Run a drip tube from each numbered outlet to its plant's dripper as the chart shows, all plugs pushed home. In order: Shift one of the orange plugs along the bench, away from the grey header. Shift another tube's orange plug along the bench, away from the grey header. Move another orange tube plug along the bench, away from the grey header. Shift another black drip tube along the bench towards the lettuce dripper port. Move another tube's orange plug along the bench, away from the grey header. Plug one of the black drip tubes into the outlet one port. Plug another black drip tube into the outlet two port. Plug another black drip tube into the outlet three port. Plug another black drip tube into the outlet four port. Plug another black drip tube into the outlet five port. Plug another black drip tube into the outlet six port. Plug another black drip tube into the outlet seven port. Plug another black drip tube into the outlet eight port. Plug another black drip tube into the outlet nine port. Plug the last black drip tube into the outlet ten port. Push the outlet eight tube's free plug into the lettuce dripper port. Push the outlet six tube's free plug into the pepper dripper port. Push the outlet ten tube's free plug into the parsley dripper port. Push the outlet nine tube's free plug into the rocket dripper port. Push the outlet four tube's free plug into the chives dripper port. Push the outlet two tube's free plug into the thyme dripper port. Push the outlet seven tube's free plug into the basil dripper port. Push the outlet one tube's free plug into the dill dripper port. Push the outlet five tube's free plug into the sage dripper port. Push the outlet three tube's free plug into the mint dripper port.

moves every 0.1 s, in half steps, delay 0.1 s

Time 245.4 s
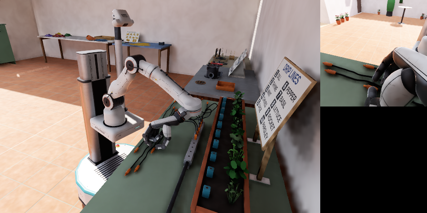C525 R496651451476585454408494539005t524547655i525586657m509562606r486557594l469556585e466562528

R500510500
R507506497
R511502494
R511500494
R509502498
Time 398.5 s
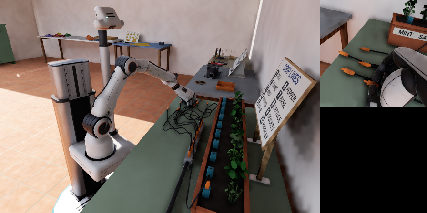C525 R562654602519591537589499455000t524554654i526584655m509562606r486557594l470555585e454562516

Rt500503500
Rt500499500
Rt500502498i500498500m500500498r500500499l500500499
R498502498m500500496r500500497l501500497
R498496498m500500496r500500496l501500496
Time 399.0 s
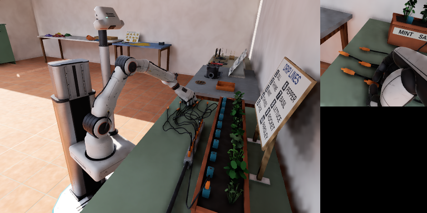C525 R562654602519591537589499455000t524556654i526584655m509562605r486557594l469555584e454562516

R498488498t501502499m500500496r500500496l501501497
R498476498t501503499i501497499m500500496r500501497l500501497
R498466498m500500496r500501497
R498464498t501504498i501496498m500500497r500501497l500501497
R500466498t501505498i501495498m500500497r500501497
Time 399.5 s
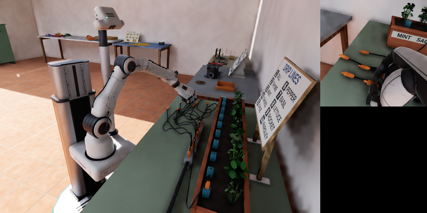C525 R562649602519591537589500455000t524556654i526584656m509562598r486558588l470557579e453561515

R500470500r499501497l500501498
R500478500t501506497i501494497m500501496r499501497l500501497
R498488498t500504498i500496498m500500496r500501496
Rm500500496r500501496l501501497
Rm500501497r500501497l500501497
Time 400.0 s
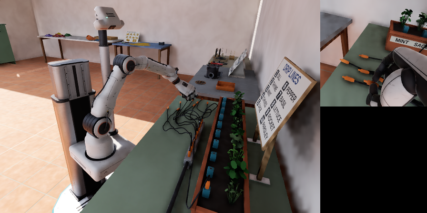C525 R562644602519591537589500455000t524556654i526583656m509562592r486559582l469558575e452559513

Rm500501497r500502498
R500494500
R500474500
R499452496
R499432477496498501500r499501499
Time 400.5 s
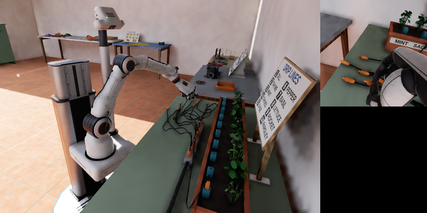C525 R562640602519591537589500455000t524556654i526583656m509563589r486561580l469559572e452559513

R497428454491496504500
R494436429486496507500
R494450409482494508500t501506497i501495498
R494460401480494510500t501507497i501494497
R494460401480494510500t501508496i501493497
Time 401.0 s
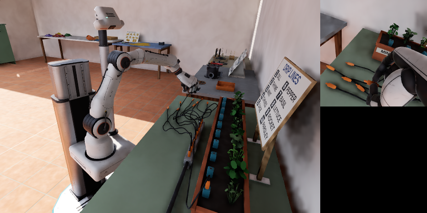C525 R560625584514595527591499458000t524556654i526583656m509563589r485562580l468559572e448553504

R492458400478494510500t501509496i501492496
R492460400478494510500t502510495i502490496
R494462401478494510500m500501500
R494460403478494508500i502490495
R492460400476494507500t501510495
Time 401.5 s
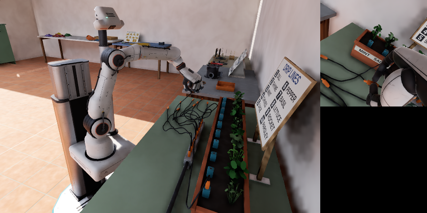C525 R558614557505599509593499464000t525557654i526583656m509564589r485562580l468559572e442549494

R492462402476494507500
R492462400476494507500
R492464402478494508500
R493464398476494507500
R494468401476494507500
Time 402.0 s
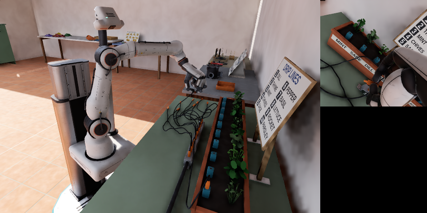C525 R556604529499599490595498470000t524557654i526583656m509564589r485562580l468559572e437546486

R493468398476494507500
R493472398476494507500
R493474398476494505500
R493476398474494505500
R493478398474494505500
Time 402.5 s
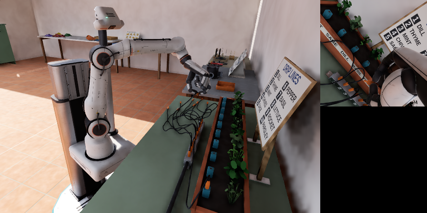C525 R554595498495594467597497477000t524557654i526583656m509564589r485562580l468559572e430544480

R493480398474494505500
R491482394474494505500
R491484396475494503500
R491488398475494503500
R491490396475494503500
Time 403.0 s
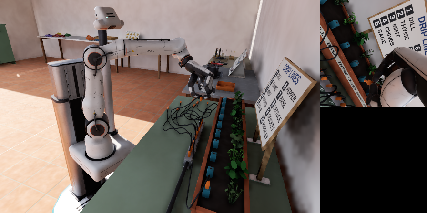C525 R552591472494586449599497483000t524557654i526583656m509564589r485562580l468559572e425544477

R491492394475492503500
R491494396475492501500
R489496396475494501500
R489498394475494501500
R491500398475492501500
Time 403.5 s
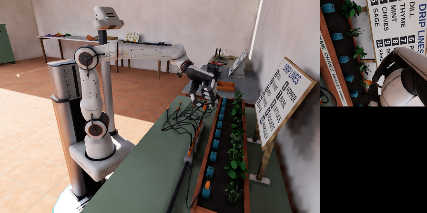C525 R550589443495572431599497490000t524557654i526583656m509564589r485562580l468559572e418543475

R491502396473492501500
R489502396474494499500
R489502396476494499500
R489502396476492499500
R491504396474492499500
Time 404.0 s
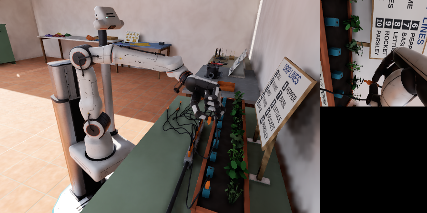C525 R548588410500553415600496497000t524557654i526583656m509564589r485562580l468559572e413544476

R491504396474492499500
R490506400476492497500
R490522410478494497500
R492540431482496498500
R498548463
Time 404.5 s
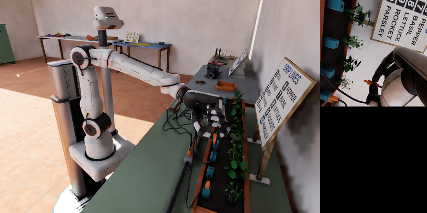C525 R547591386504536407600496503000t524557654i526583656m509564589r485562580l468559572e415543476

R500544490496496499500
R498528502498498500500
R498508502t500507497i501493497r500500499
Rt500506497i501494497
Rt500504498i501496498m500500499
